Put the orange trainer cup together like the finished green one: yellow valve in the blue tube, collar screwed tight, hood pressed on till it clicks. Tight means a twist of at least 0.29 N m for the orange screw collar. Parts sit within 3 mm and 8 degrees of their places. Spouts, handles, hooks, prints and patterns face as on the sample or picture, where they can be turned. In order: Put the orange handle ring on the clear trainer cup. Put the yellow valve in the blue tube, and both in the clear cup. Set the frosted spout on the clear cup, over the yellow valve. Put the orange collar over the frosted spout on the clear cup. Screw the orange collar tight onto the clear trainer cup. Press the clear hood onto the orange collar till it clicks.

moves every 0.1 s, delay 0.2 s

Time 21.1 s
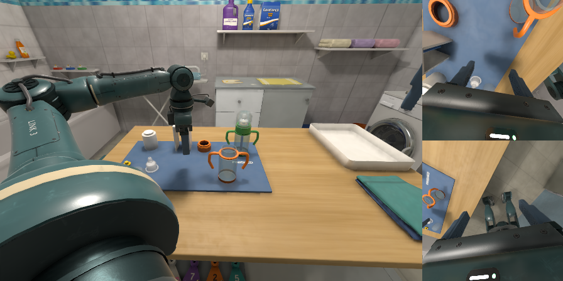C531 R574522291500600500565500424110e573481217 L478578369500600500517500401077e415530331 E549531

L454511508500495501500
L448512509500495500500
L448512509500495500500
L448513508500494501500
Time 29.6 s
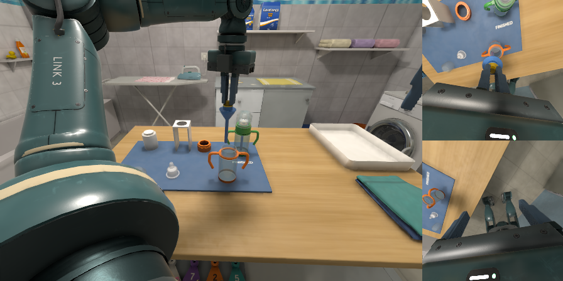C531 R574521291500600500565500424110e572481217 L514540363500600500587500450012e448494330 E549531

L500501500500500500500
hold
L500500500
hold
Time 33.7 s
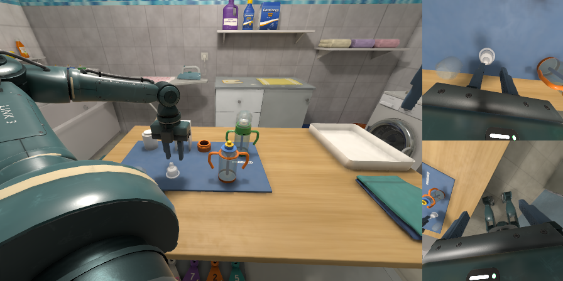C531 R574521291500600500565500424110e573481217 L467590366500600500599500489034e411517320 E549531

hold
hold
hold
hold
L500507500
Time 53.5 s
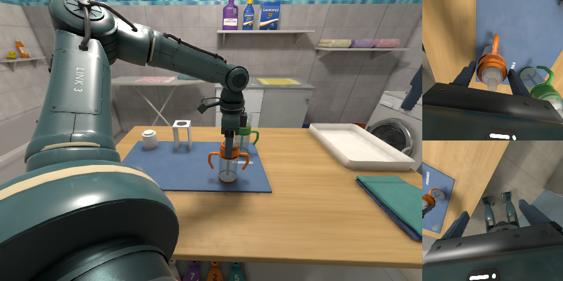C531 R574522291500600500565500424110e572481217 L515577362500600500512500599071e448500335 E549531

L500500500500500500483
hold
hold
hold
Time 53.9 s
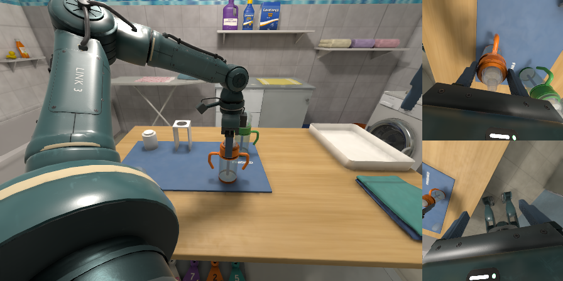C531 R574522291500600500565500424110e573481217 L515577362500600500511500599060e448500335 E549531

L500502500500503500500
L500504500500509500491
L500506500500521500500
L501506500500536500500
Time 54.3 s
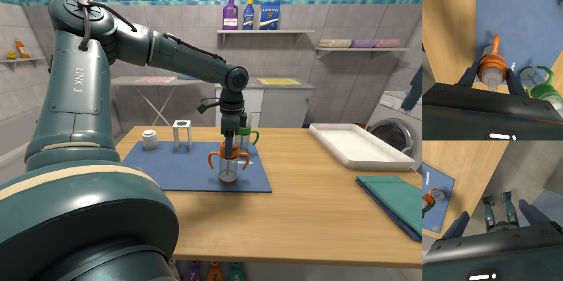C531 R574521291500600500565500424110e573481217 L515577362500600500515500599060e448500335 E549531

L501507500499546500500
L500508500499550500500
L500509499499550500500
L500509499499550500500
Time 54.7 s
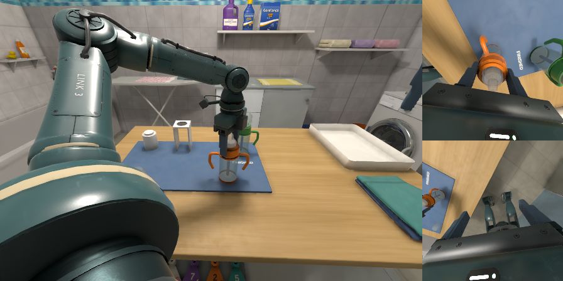C531 R574522291500600500565500424110e573481217 L515577362500600501566499575060e447504337 E549531

L500510499499550500500
L499511499499550501500
L499511498499550501500
L499512498499550501500
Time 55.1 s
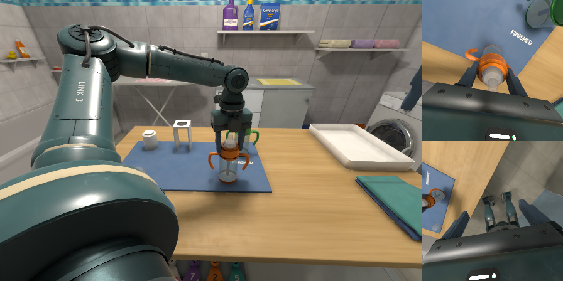C531 R574522291500600500565500424110e573481217 L515577362501600501600499510060e445509340 E549531

L498513499499550501500
L497514499499550501500
L497514499499550501500
L497515499499550501500
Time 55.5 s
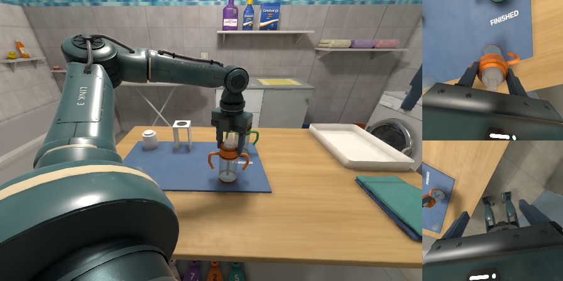C531 R574522291500600500565500424110e573481218 L515577362501600501579500438060e444512341 E549531

L497516499500550501500
L496516500500550501500
L496517501500550501500
L496518501500550501500e497514505
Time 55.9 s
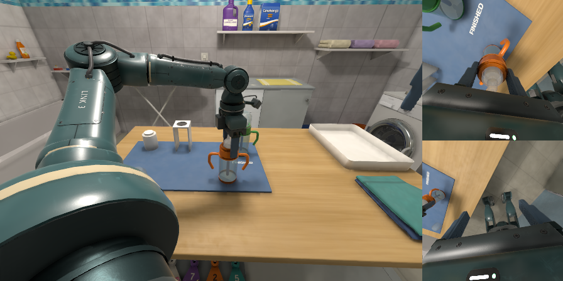C531 R574522291500600500565500424110e573481218 L516577362501600501514501401060e443515343 E549531

L496519501500550501500e497514505
L496519502500549501500e497511503
L496520502500549501500e497511503
L496521502500550500500
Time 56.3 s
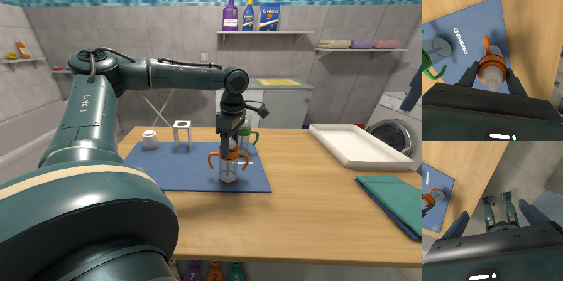C531 R574522291500600500565500424110e573481218 L516578362501600500442500418060e443518344 E549531

L496521503500547500500
L497522503500541500500
L497522503500534500500
L497522503500525500500
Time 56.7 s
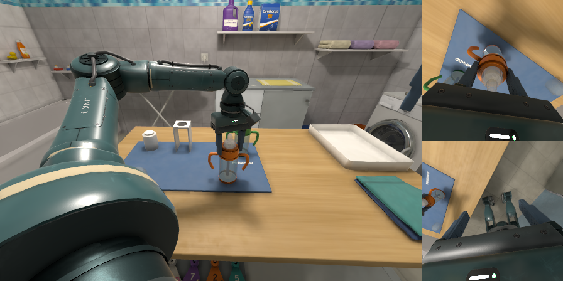C531 R574522291500600500565500424110e573481218 L515578362500600500403500477060e443520345 E549531

L497522503500516500500
hold
hold
hold
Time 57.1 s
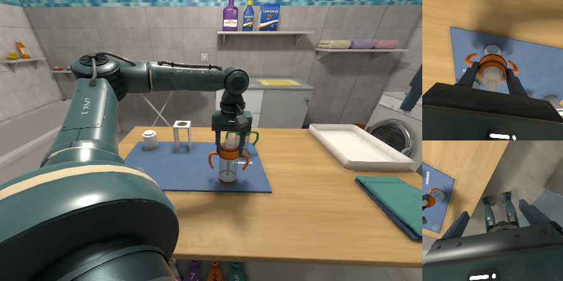C531 R574522291500600500565500424110e573481218 L515578362500600500400500509060e443520345 E549531

L497522503500515500500
L497522503500529500500
L498522503500527500500
L498522503499520500500
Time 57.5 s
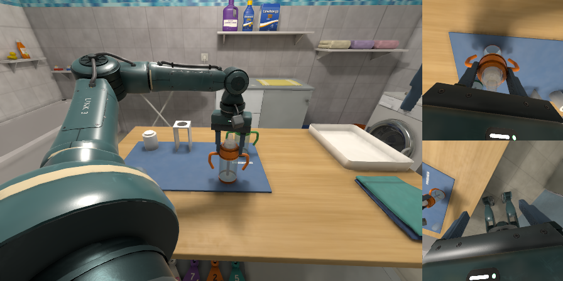C531 R574522291500600500565500424110e573481218 L515578362500600501405500530060e442521345 E549531

L498522503499511500500
hold
L498522503499504500500
hold
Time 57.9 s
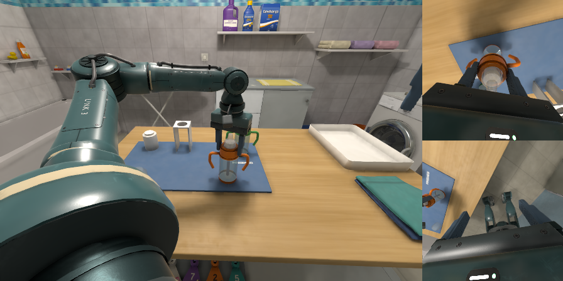C531 R574521291500600500565500424110e573481218 L515578362500600501411500545060e442521345 E549531

hold
L499515501499502500500e498508502
L500508501499501500500
L500504501499500500500
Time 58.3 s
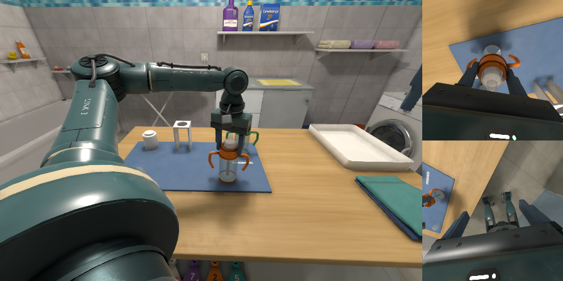C531 R574521291500600500565500424110e573481218 L515578362500600501411500546060e442521345 E549531

L500502500
L500501500
hold
hold
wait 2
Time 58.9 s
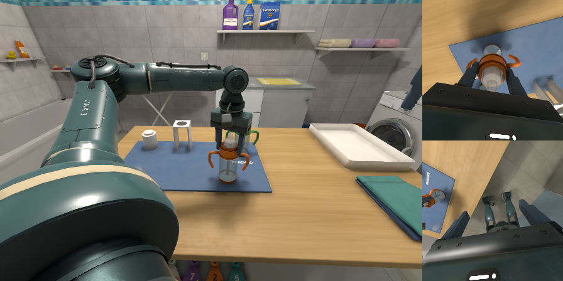C531 R574521291500600500565500424110e572481217 L515578362500600500411500546060e442522344 E549531

L500502500
hold
hold
L500502500500500500516
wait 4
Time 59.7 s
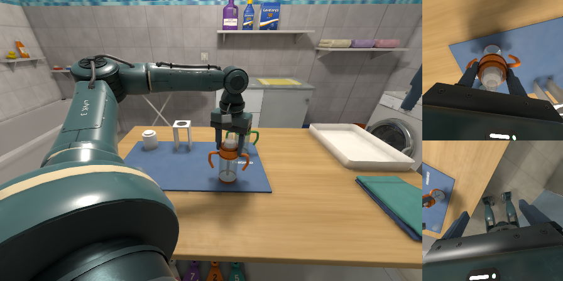C531 R574522291500600500565500424110e573481217 L515578362500600501411500546060e442522344 E549531

hold
hold
hold
hold
hold
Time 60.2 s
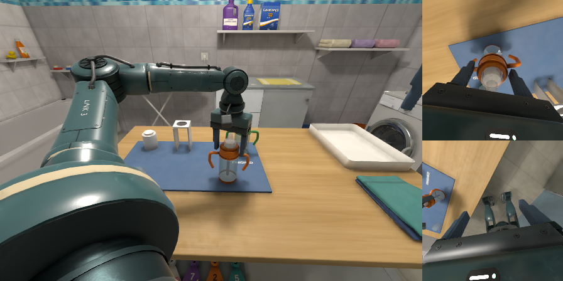C531 R574522291500600500565500424110e573481217 L515578361500600501411500546076e442522344 E549531

hold
hold
L500500500
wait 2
L500487500
L499473500
L496462500500499500500
L489458500500498500500
L475467498500496500500
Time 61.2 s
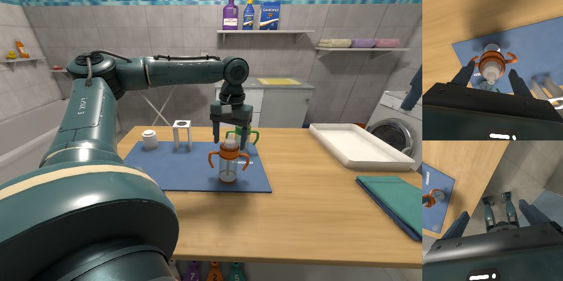C531 R574522291500600500565500424110e573481217 L514570361500600501411500546076e441520343 E549531

L462482497499494500500
L456501497499493501500
L455515496500493501500
L455522496500493500500
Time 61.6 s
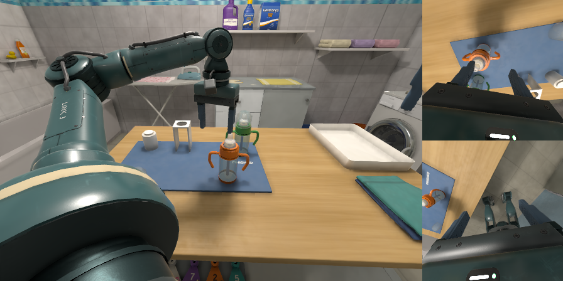C531 R574522291500600500565500424110e573481217 L502558361501600500408501539076e433521340 E549531

L458523496500493500500
L472517497500496501500
Re499500500 L485509499500498501500e492516494
L490506500500498501500e493506495
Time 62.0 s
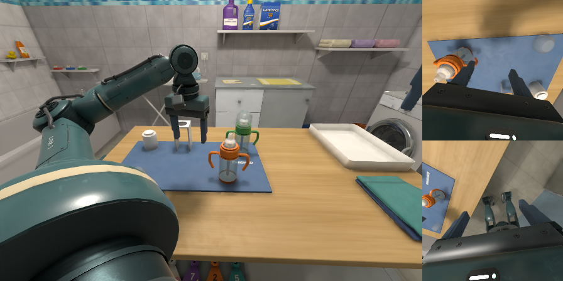C531 R574522291500600500565500424110e573481217 L483567359501600500405501530076e419546336 E549531

Re500500500 L488506499500498501500e491504493
L488505499500498501500e491503494
L490505499e493504494
L491504500500498500500e493503495
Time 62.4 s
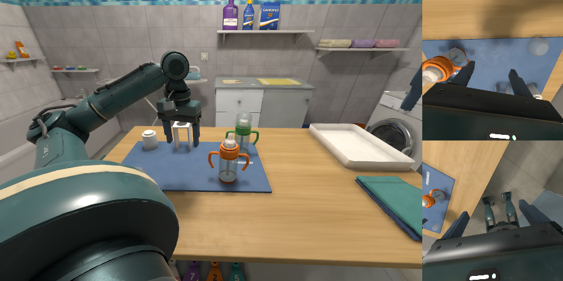C531 R574522291500600500565500424110e573481217 L479569359500600500404500528076e416547334 E549531

L491505500
L491505499500499500500
L486507499500498500500
L471515498500495500500e481514478
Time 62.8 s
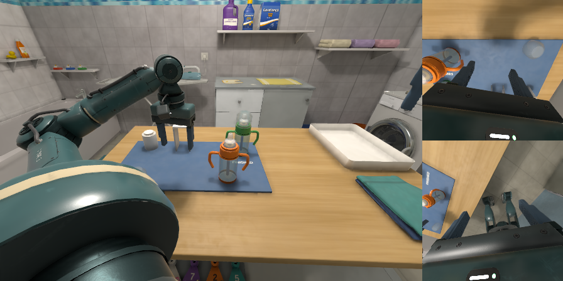C531 R574522291500600500565500424110e572481217 L474572359500600500403500525076e413549331 E549531

L459521497500493500500e475519468
L455523496500493500500e476521464
L456523496500493500500e479519463
L457523496500493501500e483517464
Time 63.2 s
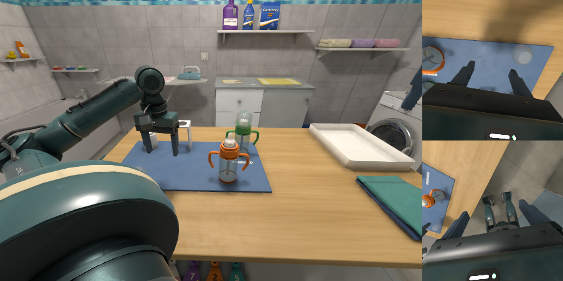C531 R574521291500600500565500424110e573481217 L461579358500600500402500517076e405555322 E549531

L460521497500494501500e488519468
L469516497500496500500e493516475
L480511498500497501500
L491505499
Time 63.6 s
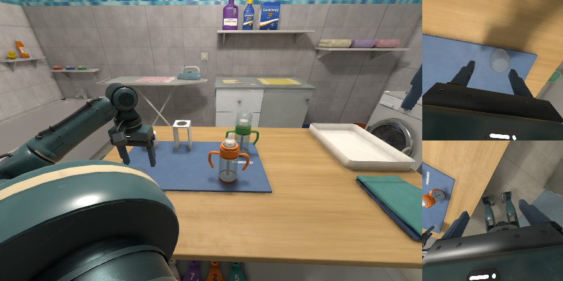C531 R574521291500600500565500424110e572481217 L443588356501600500400501508076e397563306 E549531

L498501500
hold
hold
L501507501
L502514503
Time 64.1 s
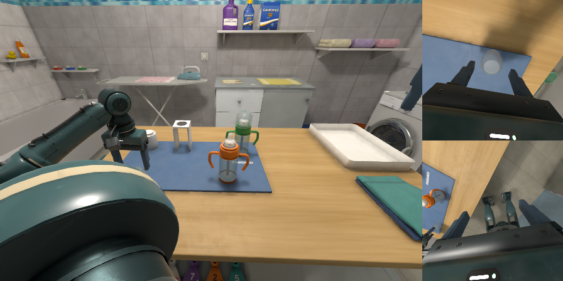C531 R574522291500600500565500424110e572481217 L439591356500600500400500506076e396566302 E549531

L501517502
L500517500e500509494
L500516500e502514495
L500514500e502511496
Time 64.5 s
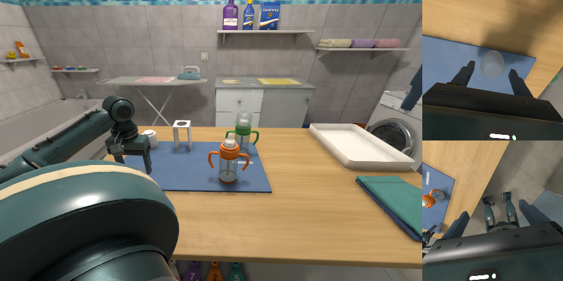C531 R574522291500600500565500424110e572481217 L439597357499600500400499506076e396566301 E549531

L500508500
hold
hold
L500500500500500499476
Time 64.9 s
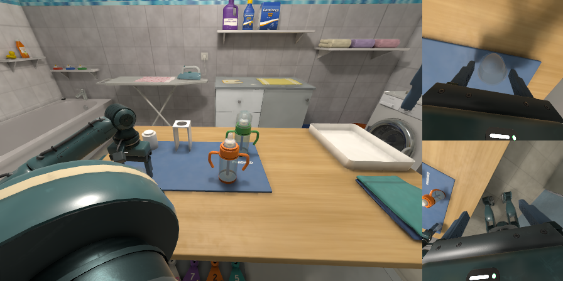C531 R574522291500600500565500424110e572481217 L439601357500600500400500506076e397571299 E549531

hold
hold
hold
L502499500
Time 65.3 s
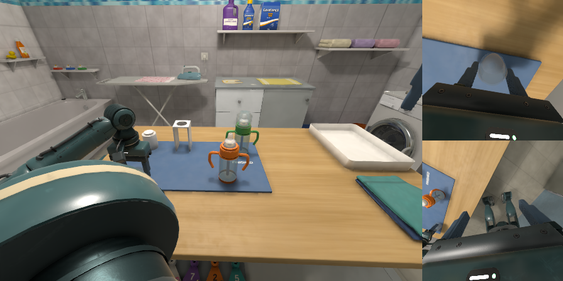C531 R574522291500600500565500424110e572481217 L439601357501600500400501506059e397571299 E549531

L510492501
L520485501
L530478502500500500490
L537473503
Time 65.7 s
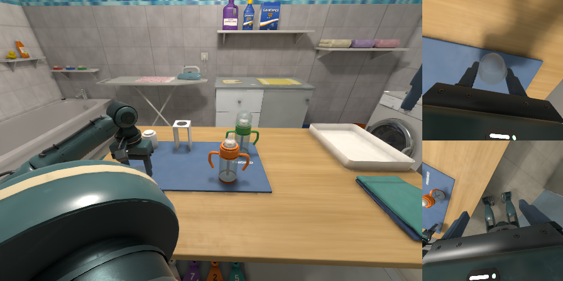C531 R574522291500600500565500424110e573481217 L442599357500600500400500506059e397570301 E549531

L540470503
L540470503
L540471503
L540471503
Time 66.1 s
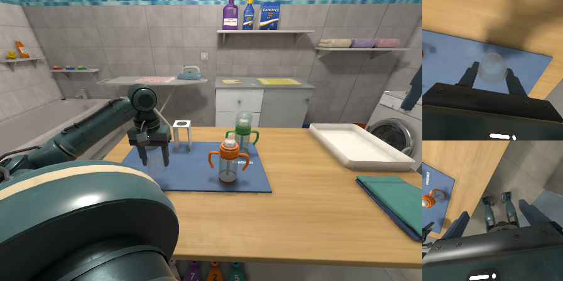C531 R574522291500600500565500424110e572481217 L459587358500600500400500506059e402564315 E549531

L540471503
L539471503
L539470503
L540470503
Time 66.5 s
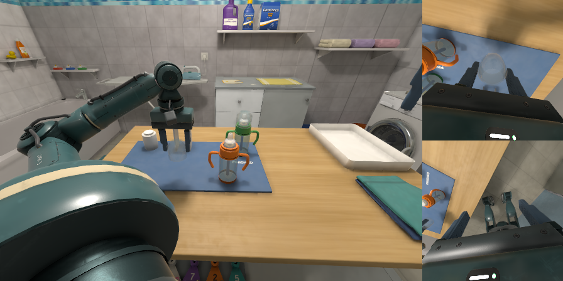C531 R574522291500600500565500424110e572481217 L476573359500600500400500506059e412552330 E549531

L540471503
L540471503e532459513
L539471503500500500500
L539471503
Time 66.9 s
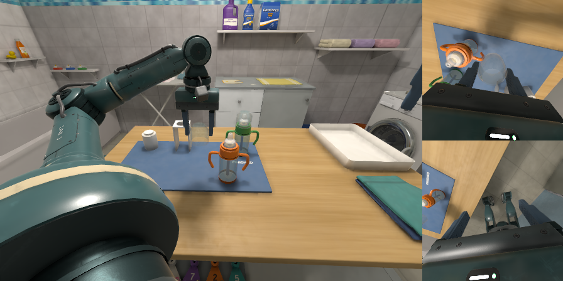C531 R574522291500600500565500424110e572481217 L494560360500600500400500506059e426537340 E549531

L538481502e532466502
L534492502
L522506502
L508518501
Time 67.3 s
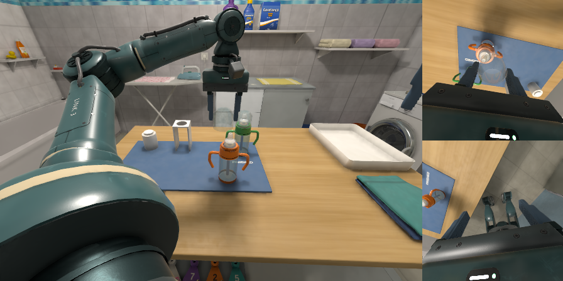C531 R574521291500600500565500424110e572481217 L511549361499600500400499506059e441519343 E549531

L501514500
hold
hold
L500511500
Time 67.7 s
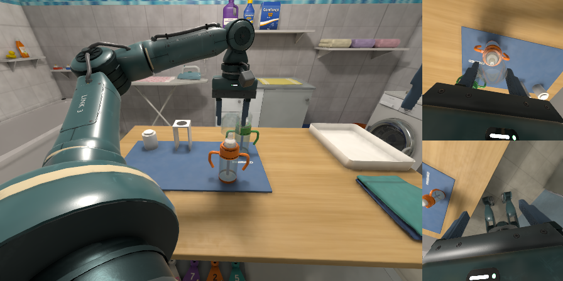C531 R574521291500600500565500424110e572481217 L515554361500600500400500506059e445517343 E549531

L500522500
L500524500
L500520500
L500511500
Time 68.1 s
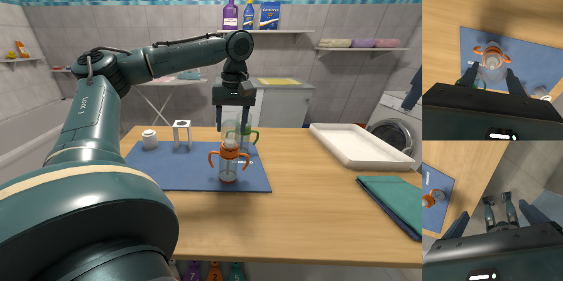C531 R574521291500600500565500424110e572481217 L515560361499600500400499506059e444519344 E549531

L500503499
hold
hold
L500501501
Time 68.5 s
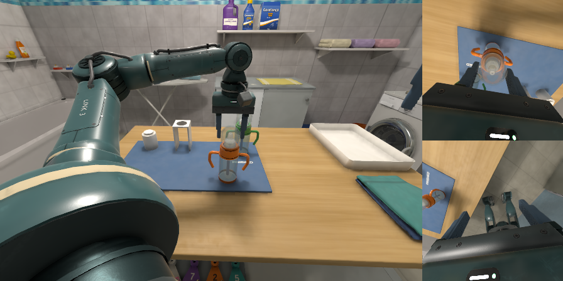C531 R574521291500600500565500424110e572481217 L515565361500600500400500506059e443521344 E549531

L500502501
L500505500
L499507500
hold
L500501500
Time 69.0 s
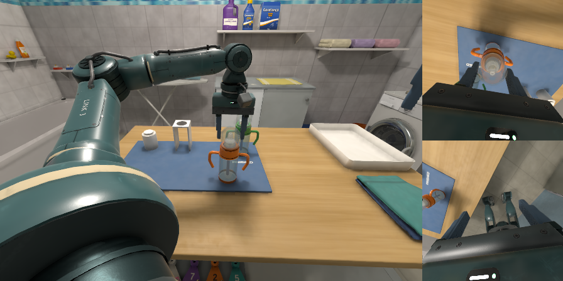C531 R574521291500600500565500424110e572481217 L515566361500600500400500506059e443521344 E549531

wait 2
L500505500
L500510500
L500514500
L500517501
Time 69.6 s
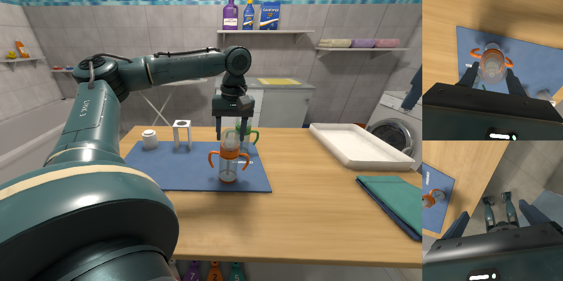C531 R574521291500600500565500424110e572481217 L515567361500600500400500506059e443522345 E549531

L500519501
L500522501
hold
hold
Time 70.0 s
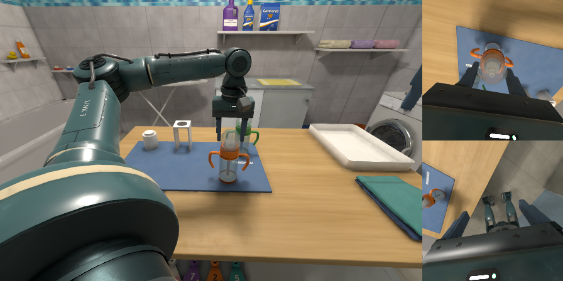C531 R574521291500600500565500424110e573481218 L515567362500600501400500506059e443522345 E549531

L500515501
L500508501
L500502501
L500497500
